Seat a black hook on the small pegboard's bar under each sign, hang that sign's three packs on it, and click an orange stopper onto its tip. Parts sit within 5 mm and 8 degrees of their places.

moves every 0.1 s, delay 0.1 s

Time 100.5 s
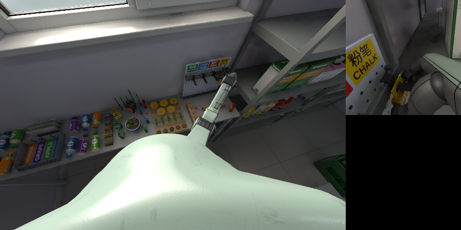C560 R601659430480568570596501527048t519523649i531589650m508589650r486549575e538632306

hold
Rt500501500i500499500m500499500r500500499
Rt500500501i500501500m500501500r500500499
Rt500499500
Rt500499500i500502500m500501500
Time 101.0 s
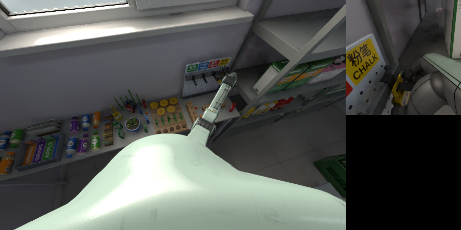C560 R601659429480568570596501526049t519522649i531589650m508589650r486549576e538632306

Rt500499500m500502500
Rt500497500i500503500m500503500
Rt500496500i500505500m500504500r500500501
Ri500503500r500499503
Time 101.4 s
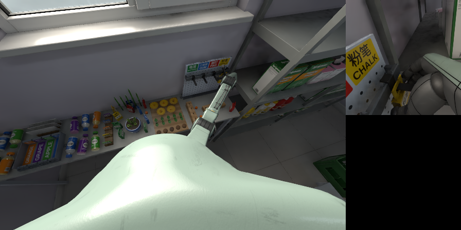C560 R601659429480568570596501526052t519520649i531592650m508592650r486549576e538632306

hold
Rr500500502
R501497498r500500501
R502494494r500500501
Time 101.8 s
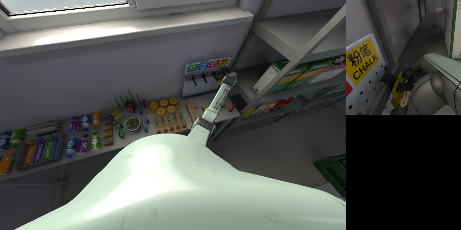C560 R601659429480568570596501527058t519517649i531595650m508595650r486548579e538632306

R504489487
R505484479
R508484470
R510488462
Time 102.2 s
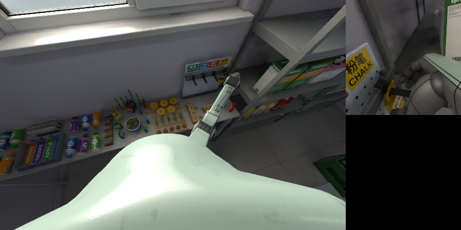C560 R603653422480568571596501526058t519517649i531595650m508595650r486548579e538634303

R506493458500498501500
R500499457500495501500
R488505462501491501500
R476509468501487502500
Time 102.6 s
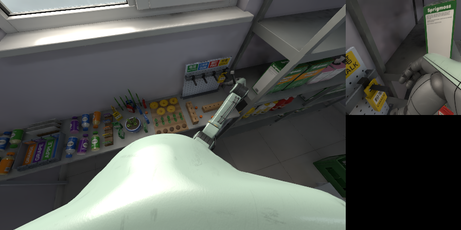C560 R604651404477568570595501531058t519517649i531595650m508595650r486548579e537642292

R463512476500483502500
R453514483501480502500
R446515487501478503500
R444515489501478503500
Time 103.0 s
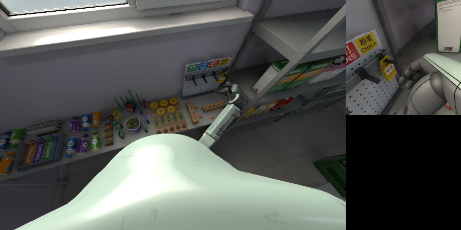C560 R586657394458566562584503554058t519517649i531595650m508595650r486548579e532649281

R443515489501477503500
R443516489501477503500
R443516490501477503500
R443516490501477503500
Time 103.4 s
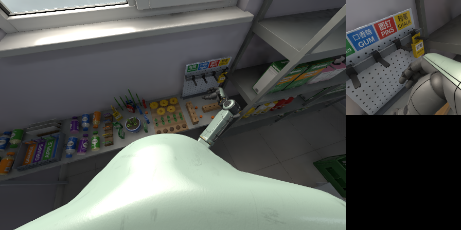C560 R560663388438564546562505578058t519517649i531595650m508595650r486548579e526653275

R443516490501477503500
R442516490501478503500
R442516490501478503500
R442516491501477503500
